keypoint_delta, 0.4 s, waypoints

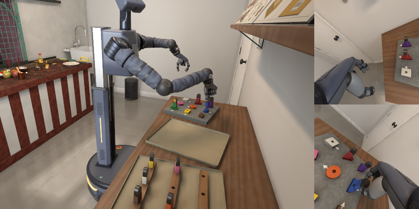R 376 480 1291, 10 99 -6, 50 0 87, 14, tips 15 26 124, 15 63 126, 7 45 63, -10 43 56, -22 42 51. L 223 355 1601, 0 100 0, -97 0 -22, 51, tips 15 -13 124, 24 -79 125, 6 -80 125, -10 -40 66, -21 -39 60. Base. Camera 597, 2 39 92, 100 -5 0

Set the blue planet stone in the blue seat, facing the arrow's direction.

R500513500508501512494501488t501516496i502484495m500499501r500500500l501500500 L500500500495500498504500500t500500500i500500500r500500499l500500500
